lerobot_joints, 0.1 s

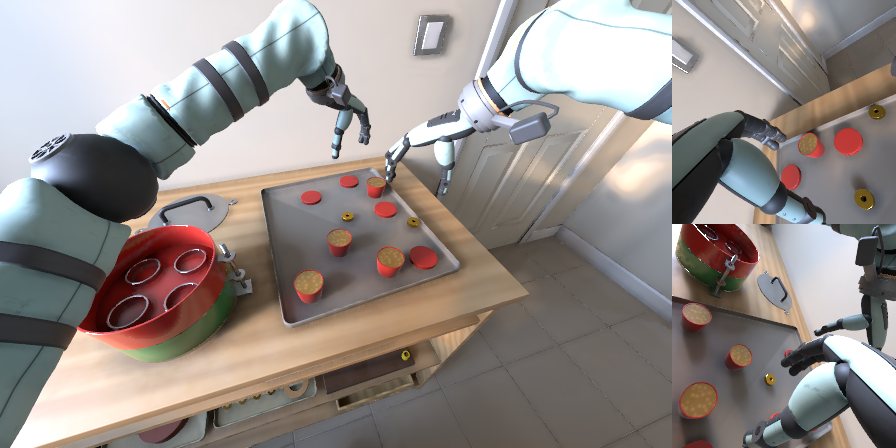R joints 117 68 -78 97 138 -71 9, 548 -101 201, 0 1 -100, 43 90 1, 72, tips 13 -3 104, 18 82 105, 3 81 105. L joints 111 35 -60 59 111 -87 34, 675 7 201, -1 1 -100, -76 64 1, 76, tips 13 5 104, 18 -84 105, 4 -84 106. Torso joints 150. Base. Head 4 29. Camera 221 3 413, 72 6 -69, 7 -100 -2
{"right_j1.pos": 116.8, "right_j2.pos": 68.4, "right_j3.pos": -77.9, "right_j4.pos": 96.8, "right_j5.pos": 137.7, "right_j6.pos": -71.0, "right_j7.pos": 9.0, "right_grip.pos": 90, "right_thumb_x.pos": 13.0, "right_thumb_y.pos": -3.4, "right_thumb_z.pos": 104.4, "right_index_x.pos": 17.9, "right_index_y.pos": 81.6, "right_index_z.pos": 105.2, "right_middle_x.pos": 3.0, "right_middle_y.pos": 81.3, "right_middle_z.pos": 105.0, "left_j1.pos": 111.2, "left_j2.pos": 35.4, "left_j3.pos": -59.6, "left_j4.pos": 58.7, "left_j5.pos": 110.6, "left_j6.pos": -86.8, "left_j7.pos": 33.8, "left_grip.pos": 94, "left_thumb_x.pos": 12.8, "left_thumb_y.pos": 5.0, "left_thumb_z.pos": 104.3, "left_index_x.pos": 17.9, "left_index_y.pos": -83.6, "left_index_z.pos": 105.4, "left_middle_x.pos": 3.7, "left_middle_y.pos": -83.7, "left_middle_z.pos": 105.5, "t1.pos": 149.7, "forward.pos": 0.0, "left.pos": 0.0, "turn_left.pos": 0.0, "pan.pos": 3.9, "tilt.pos": 28.9}

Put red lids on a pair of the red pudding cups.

{"right_j1.pos": 117.1, "right_j2.pos": 68.0, "right_j3.pos": -78.1, "right_j4.pos": 96.7, "right_j5.pos": 137.5, "right_j6.pos": -71.1, "right_j7.pos": 9.4, "right_grip.pos": 89, "right_thumb_x.pos": 13.1, "right_thumb_y.pos": -3.4, "right_thumb_z.pos": 104.4, "right_index_x.pos": 17.8, "right_index_y.pos": 81.7, "right_index_z.pos": 105.2, "right_middle_x.pos": 3.0, "right_middle_y.pos": 81.5, "right_middle_z.pos": 105.0, "left_j1.pos": 111.0, "left_j2.pos": 36.0, "left_j3.pos": -59.5, "left_j4.pos": 59.4, "left_j5.pos": 110.6, "left_j6.pos": -86.7, "left_j7.pos": 33.8, "left_grip.pos": 95, "left_thumb_x.pos": 12.8, "left_thumb_y.pos": 5.6, "left_thumb_z.pos": 104.5, "left_index_x.pos": 17.8, "left_index_y.pos": -83.1, "left_index_z.pos": 105.4, "left_middle_x.pos": 3.7, "left_middle_y.pos": -83.8, "left_middle_z.pos": 105.5, "t1.pos": 149.8, "forward.pos": 7.7, "left.pos": -20.3, "turn_left.pos": -4.2, "pan.pos": 3.9, "tilt.pos": 29.0}
